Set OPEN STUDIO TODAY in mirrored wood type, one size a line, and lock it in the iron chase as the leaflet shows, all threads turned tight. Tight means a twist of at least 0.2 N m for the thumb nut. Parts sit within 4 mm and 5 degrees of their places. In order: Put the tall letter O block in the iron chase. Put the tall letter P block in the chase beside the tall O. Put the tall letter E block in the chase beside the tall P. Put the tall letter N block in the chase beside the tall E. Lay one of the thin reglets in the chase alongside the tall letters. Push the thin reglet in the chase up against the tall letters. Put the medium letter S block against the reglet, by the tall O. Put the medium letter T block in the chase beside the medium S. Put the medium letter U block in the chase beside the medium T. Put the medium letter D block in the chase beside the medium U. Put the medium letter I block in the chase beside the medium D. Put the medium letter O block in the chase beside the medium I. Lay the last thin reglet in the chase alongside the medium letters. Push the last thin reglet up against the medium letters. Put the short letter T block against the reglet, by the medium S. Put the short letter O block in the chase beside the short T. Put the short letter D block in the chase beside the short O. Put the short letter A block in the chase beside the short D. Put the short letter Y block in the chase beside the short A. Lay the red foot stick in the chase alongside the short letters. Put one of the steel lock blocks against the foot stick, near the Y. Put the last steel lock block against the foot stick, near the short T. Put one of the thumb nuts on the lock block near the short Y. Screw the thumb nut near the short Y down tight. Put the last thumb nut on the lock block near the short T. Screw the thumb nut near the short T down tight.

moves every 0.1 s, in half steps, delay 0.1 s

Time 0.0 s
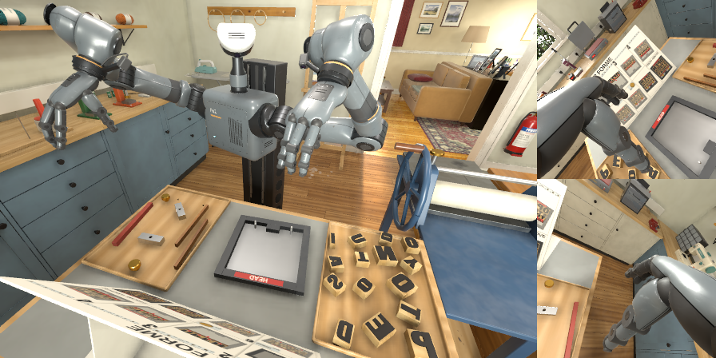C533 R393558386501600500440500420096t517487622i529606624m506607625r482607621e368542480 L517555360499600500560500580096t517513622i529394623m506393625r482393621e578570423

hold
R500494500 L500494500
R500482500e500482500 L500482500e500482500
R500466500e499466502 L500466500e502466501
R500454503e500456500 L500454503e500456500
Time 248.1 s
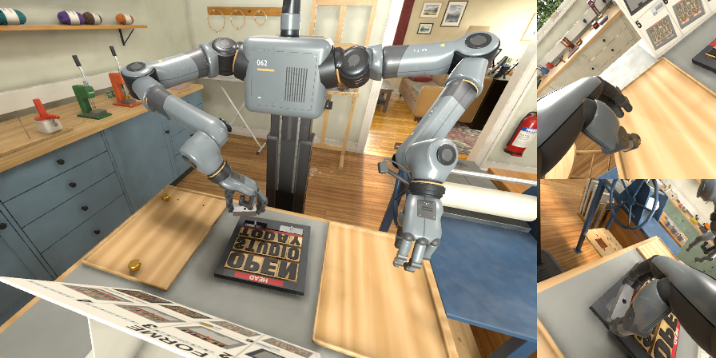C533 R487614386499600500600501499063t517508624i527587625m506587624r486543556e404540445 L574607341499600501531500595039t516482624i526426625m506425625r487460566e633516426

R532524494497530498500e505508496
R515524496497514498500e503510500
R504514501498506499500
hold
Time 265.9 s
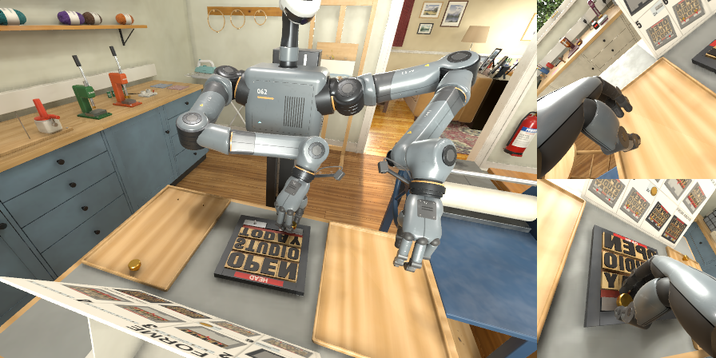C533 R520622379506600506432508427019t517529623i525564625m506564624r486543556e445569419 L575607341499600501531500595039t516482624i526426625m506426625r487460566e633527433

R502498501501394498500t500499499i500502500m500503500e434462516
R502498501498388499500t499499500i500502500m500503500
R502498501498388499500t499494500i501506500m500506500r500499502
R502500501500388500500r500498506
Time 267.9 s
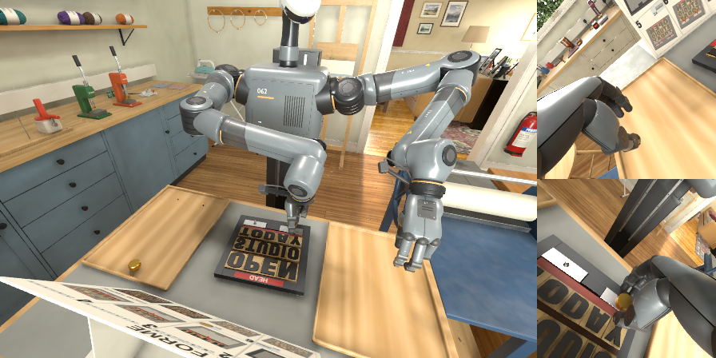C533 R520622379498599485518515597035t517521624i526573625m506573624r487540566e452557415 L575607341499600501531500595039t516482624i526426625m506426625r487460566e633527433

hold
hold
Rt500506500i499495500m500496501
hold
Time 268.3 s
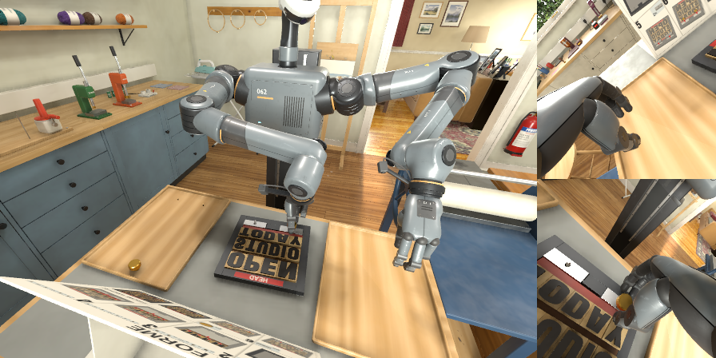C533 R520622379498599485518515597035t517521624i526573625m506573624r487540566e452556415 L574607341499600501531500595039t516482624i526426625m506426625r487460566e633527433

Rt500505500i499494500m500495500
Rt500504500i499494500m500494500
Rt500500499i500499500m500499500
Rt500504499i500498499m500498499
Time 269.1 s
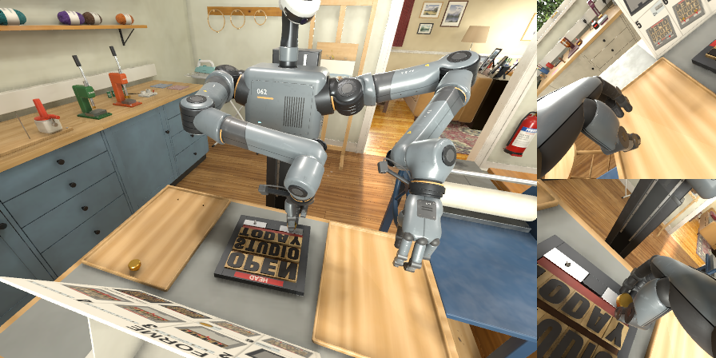C533 R520622379497599485520515597020t517528623i525565624m506566624r487540564e452556415 L574607341499600501531500595039t516482624i526426625m506425625r487460566e633527433

R502498501500606500500r500500497e431498516
R503498500498618499500t501513497i499494499r500500497
R503500500498620499500r500500497e426478523
R501500498500616500500m500494498
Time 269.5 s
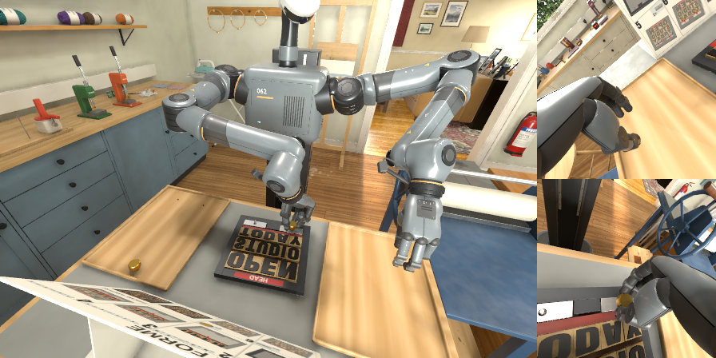C533 R520622379487599491582516555019t517529623i525565624m506565624r487540560e440555417 L574607341499600501531500595039t516482624i526426625m506425625r487460566e633527433

R501498498500610500500r500501498
R501500498498602499500
R501500498500594497500
R501498498500592497500r500501499e479498512
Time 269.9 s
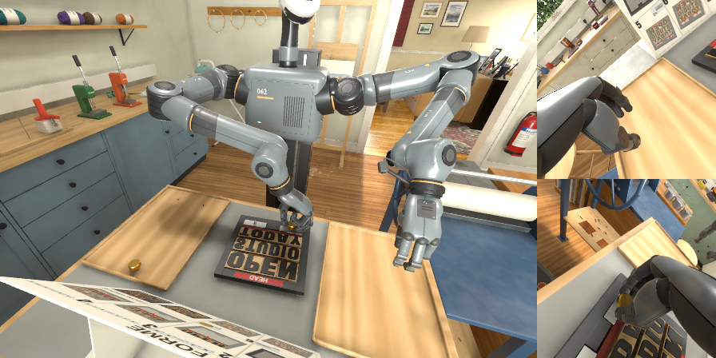C533 R520622379485599503597515481019t517529623i525564624m506565624r487541558e429549422 L574607341499600501531500595039t516482624i526426625m506425625r487460566e633527433

R500500497500592500500
R500500497500596500500
R500500497500606500500
R500500497500616500500
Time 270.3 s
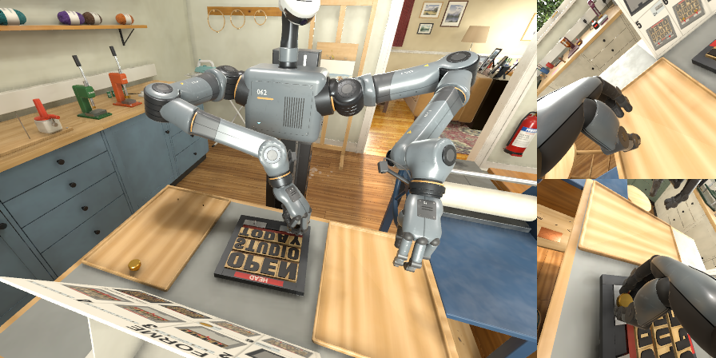C533 R520622379491599512562515423019t516529623i525564624m506565624r487542557e425550424 L574607341499600501531500595039t516482624i526426625m506425625r487460566e633527434

R498500496499620502500
R497500498499622502500e558528475
R497498498499622502500
R498500499500606503500
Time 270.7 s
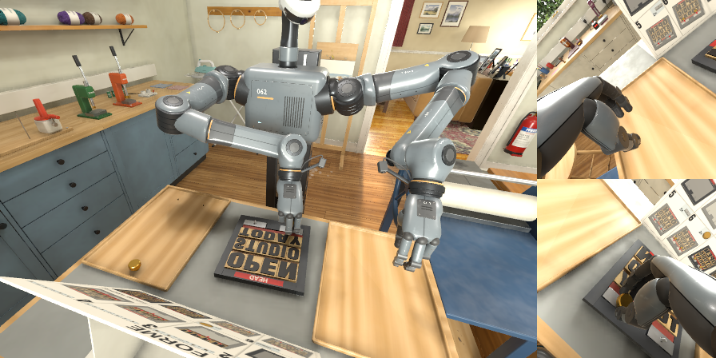C533 R520622379505599515480515403019t516529623i525564624m506565624r487542557e433558420 L574607341499600501531500595039t516482624i526426625m506426625r487460566e633527433

R498498499500560503500
hold
hold
Rt502511497i500496499m500495499r500501500
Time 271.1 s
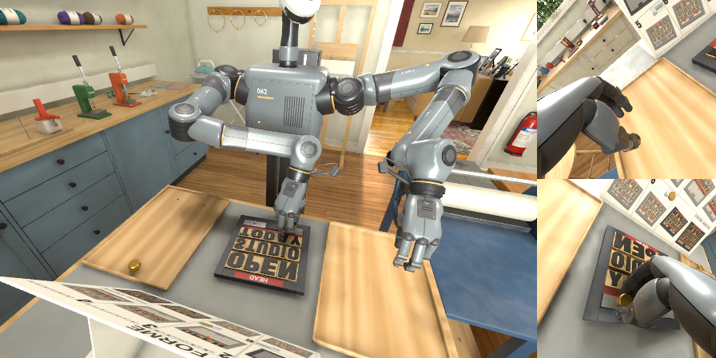C533 R520623379509599512445515418019t516528623i525564624m506565624r487542557e441563418 L574607341499600501531500595039t516482624i526426625m506426625r487460566e633527433

R500496500499492502500t501505499i500498500m500498500e496488499
R500496500500452500500t500499500i500501500m500500499r500499500e471478506
R500498500500408500500m500501499r500499500
R499500502500386500500t500499500i500502500m500502500e433466523
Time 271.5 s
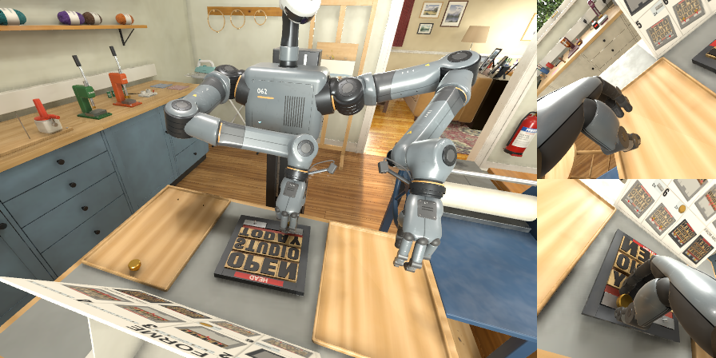C533 R520622378505599513466514407022t516527624i525565625m506565624r487542557e439560418 L575607341499600501531500595039t516482624i526426625m506426625r487460566e633527433

R500500503500380500500t499499500i500502500m500503501
R500500503501380498500t499497500i500504500m500504500
R500500503503380500500t500494500i501506500m500505500r500499504
R502500501501392498500t501495500r500499505e486446505
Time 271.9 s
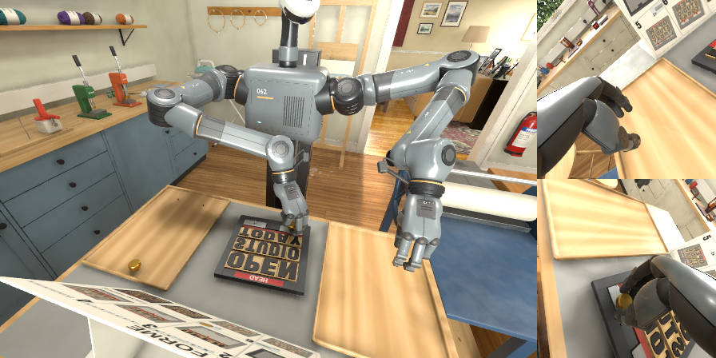C533 R520622379492599512550514415028t516524624i525568625m506569624r487542557e427554423 L574607341499600501531500595039t516482624i526426625m506426625r487460566e633527433

R502500501501404498500r500500507
R500498500501412498500r500500506
R500500503501412498500
R500498503501410498500
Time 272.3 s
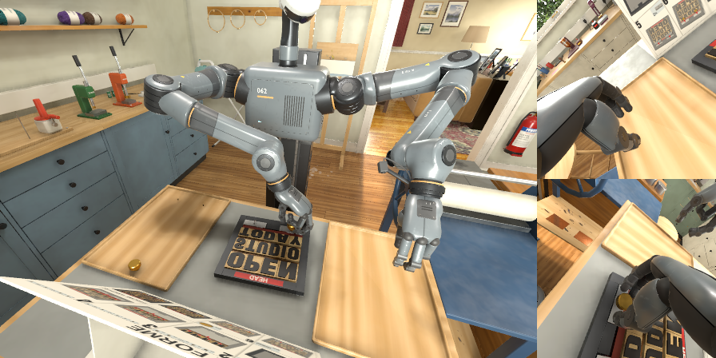C533 R520622379486599504594514468035t517520624i526572625m506572624r487541565e427545423 L574607341499600501531500595039t516482624i526426625m506426625r487460566e633527433

R500500503501406498500r500500501e529530484
R500500503502398501500t500501500
R500500503502390501500e561532475
R500498503502384501500
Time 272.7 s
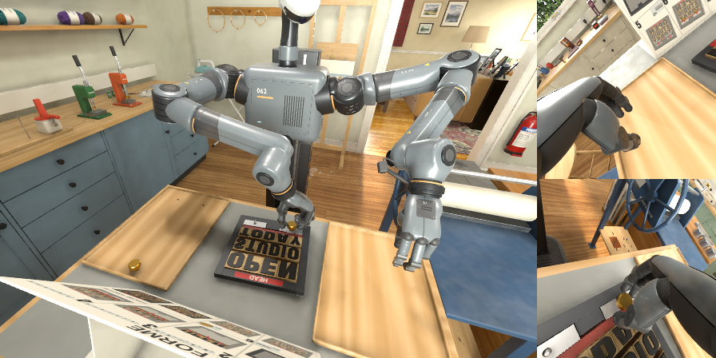C533 R520622379487599493591515538035t517521624i526572625m506572624r487541566e433550420 L574607341499600501531500595039t516482624i526426625m506425625r487460566e633527433

R498500503502380501500
R498502503502380501500e583510479
R499502502502404501500
R499500502500450503500
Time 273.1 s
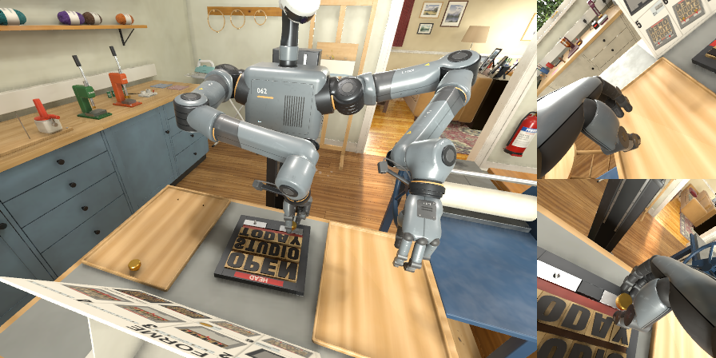C533 R520622379497599486530514594035t517521624i526572625m506572624r487541566e448554415 L574607341499600501531500595039t516482624i526426625m506425625r487460566e633527433

R499500502500486503500
hold
hold
hold
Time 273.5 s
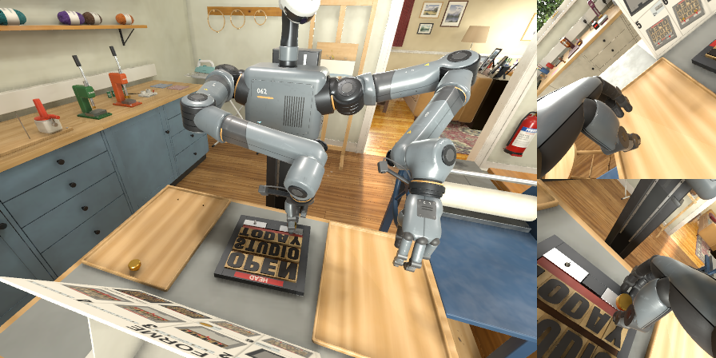C533 R520622379498599486518514597035t517521624i526572625m506572624r487541566e453554414 L574607341499600501531500595039t516482624i526426625m506425625r487460566e633527433

Rt500503500i500498500m500498500
Rt500505500i500495500m500496500
Rt500505500m500496500
Rt500505500i500495500m500495500
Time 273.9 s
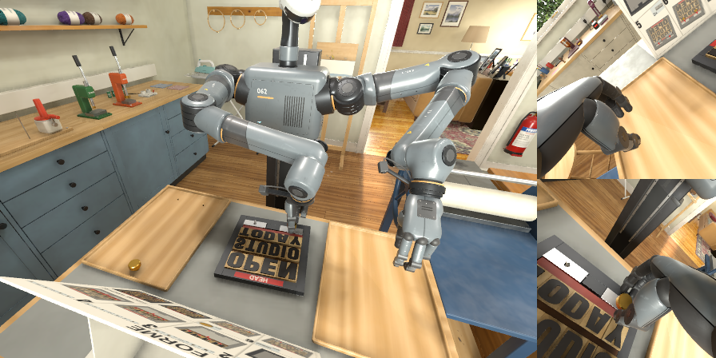C533 R520622379498599486518514597028t517525624i526569625m506570624r487541566e453554414 L574607341499600501531500595039t516482624i526426625m506426625r487460566e633527433

Rt500504500i500495500m500495500
Rt500500499i500499500m500501500
Rt500504499i500499500m500500499
Rt501510498i500497499m500498499r500500497
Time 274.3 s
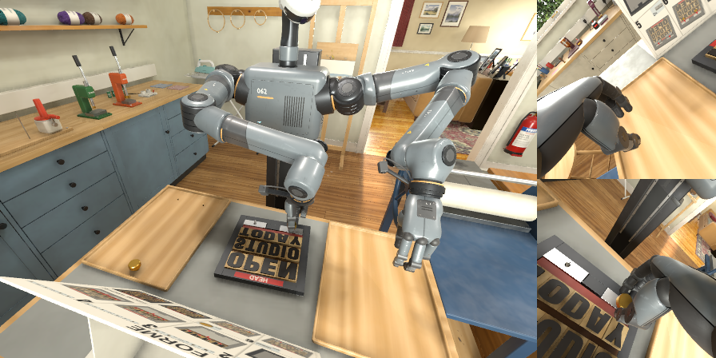C533 R520622379498599486518514597023t517526624i525566625m506567624r487541566e453554414 L574607341499600501531500595039t516482624i526426625m506426625r487460566e633527433

R500500500500504500500t501514496i500494498m500494498
R502500501500544500500r500500497
R502500501500590500500t501513497i499492498m500495499r500500497e443492510
R502498501498614499500
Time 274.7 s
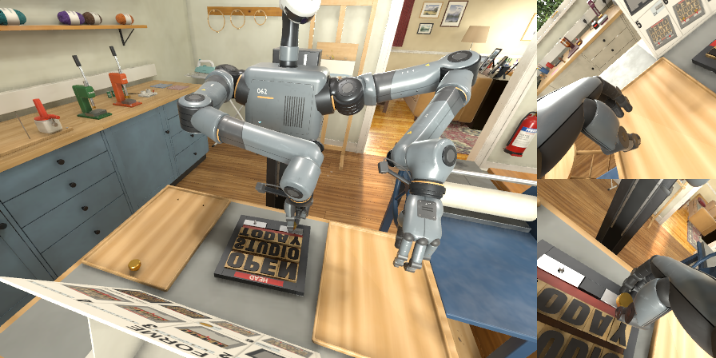C533 R520622379494599487539514591019t517529623i525565624m506564623r487541563e451555415 L574607341499600501531500595039t516482624i526426625m506426625r487460566e633527433

R502498501498618499500t502513497r500500497
R503500500500616500500r500500497e427472526
R502500497501614498500e442450525
R501500498500602497500i499494498r500501497e461436519
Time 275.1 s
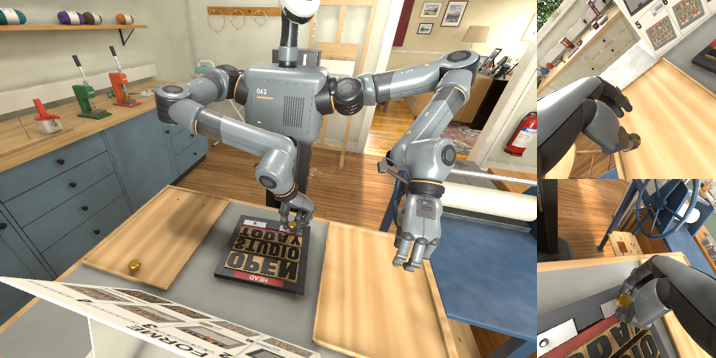C533 R520622379486599494591515539019t516529623i525565624m506564624r487541560e435551419 L574607341499600501531500595039t516482624i526426625m506426625r487460566e633527433

R501498498498588499500
R501498498500582500500
R501500498500582500500r500501499e483494510
R501500498498584499500
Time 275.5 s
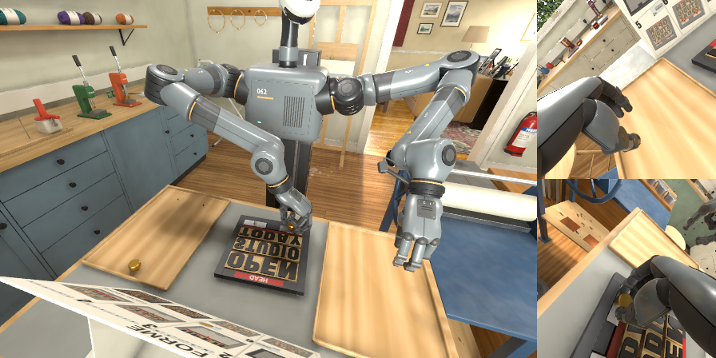C533 R520622379486599505592515465019t516529623i525565624m506564624r487542557e430538422 L574607341499600501531500595039t516482624i526426625m506426625r487460566e633527433

R500498497498588499500
R500500497500598500500
R500500497500610500500
R500500497498616499500
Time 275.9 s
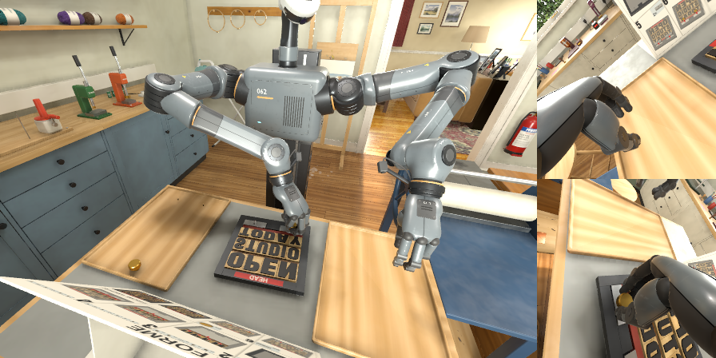C533 R520622379492599512558514420019t516529623i525565624m506564624r486543556e428544423 L574607341499600501531500595039t516482624i526426625m506426625r487460566e633527433

R500500497499618502500e549532477
R497498498499620502500e565526473
R497500498499616502500
R498500499500576503500e549516484
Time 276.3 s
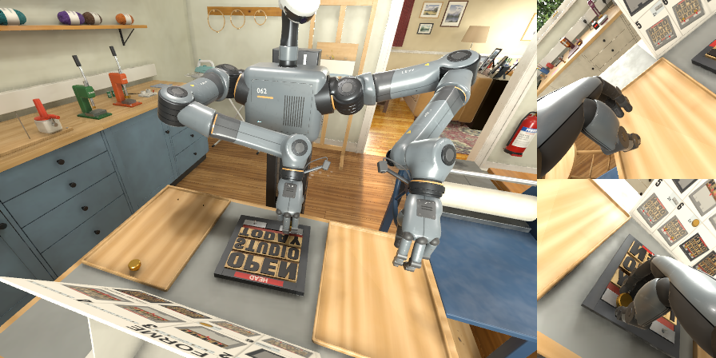C533 R520623379506599513465514407019t516529623i525565624m506564624r486543556e437551418 L574607341499600501531500595039t516482624i526426625m506425625r487460566e633527433

R498498499502530501500
hold
hold
R498498499500500503500t503511497i500495499
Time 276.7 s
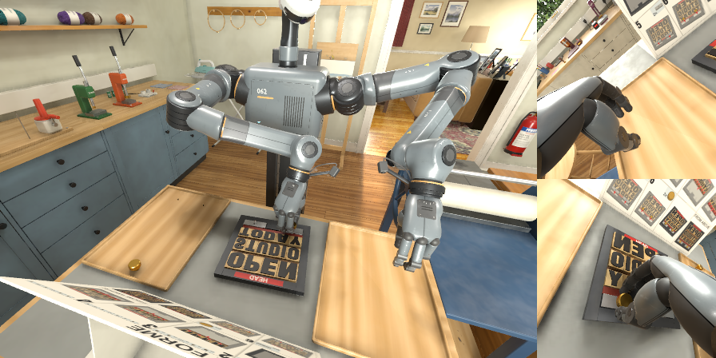C533 R520623379509599511445514418019t516529623i525565624m506564624r486543556e443554417 L574607341499600501531500595039t516482624i526426625m506426625r487460566e633527433

R500496497499492502500t501504499i500498499m500498499
R501496498499450502500t499500500i500501500m500501500
R501498498500406500500t499499500e444476519
R502498501500384500500t500499500i500502500m500502500
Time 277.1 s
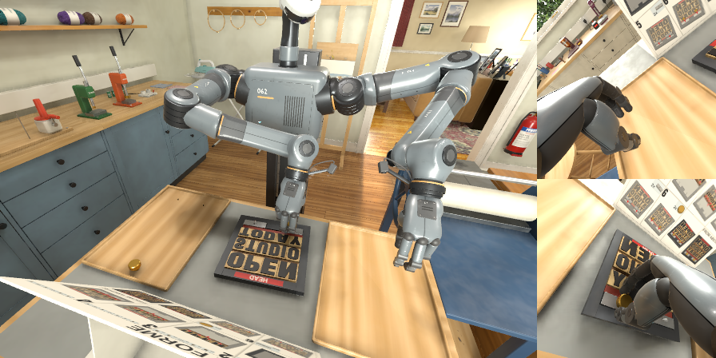C533 R520622379506599512457513410021t516527624i525565624m506565624r486543556e440552417 L575607341499600501531500595039t516482624i526426625m506426625r487460566e633527433

R500500503501380498500t500499500i500503500m500503500e437472528
R500500503501380498500t500495499i501506500m500505500r500500501
R500500503501380498500i500504500m500505500r500499505e466462520
R500500503501396498500t500496500i500503500m500504500r500497506e491446508
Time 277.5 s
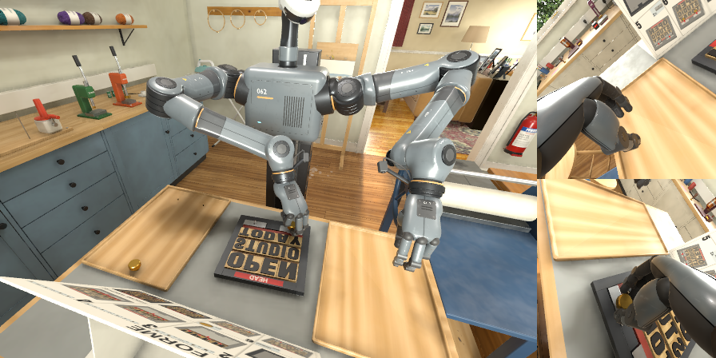C533 R520622379493599511551513415030t516523623i526570624m506569624r486542557e428546422 L574607341499600501531500595039t516482624i526426625m506425625r487460566e633527433

R500498500500412497500r500498507
R500498500501418498500r500499505
R500500500500422500500t501500500r500500504
R502498501500424500500e506542492
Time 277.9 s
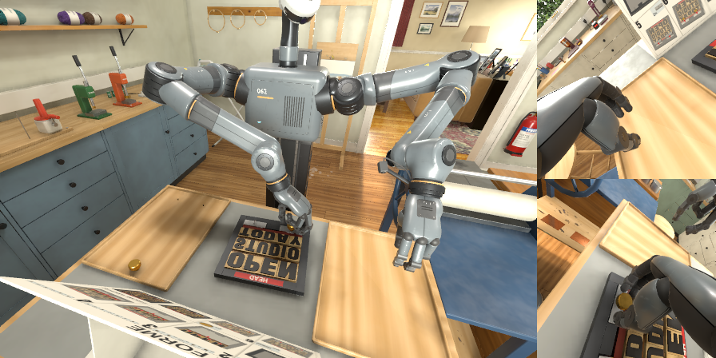C533 R520622379488599505590513458035t516521624i526572624m506572624r487540564e429537423 L574607341499600501531500595039t516482624i526426625m506425625r487460566e633527433

R500500503501420498500e498590493
R498500503503408500500e518592489
R496500502502394501500
R499498502500386500500
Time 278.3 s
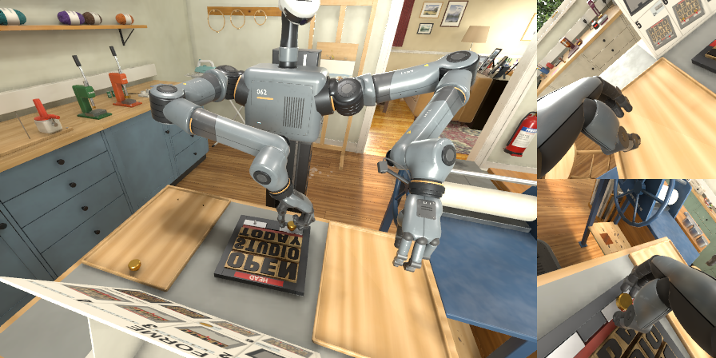C533 R520622379488599496596513526035t517521623i526572624m506572624r487540566e431551421 L574607341499600501531500595039t516482624i526426625m506425625r487460566e633527434

R502500501500382500500
R500502500500380503500e588508475
R499502502500382503500e588486478
R499500502500420503500
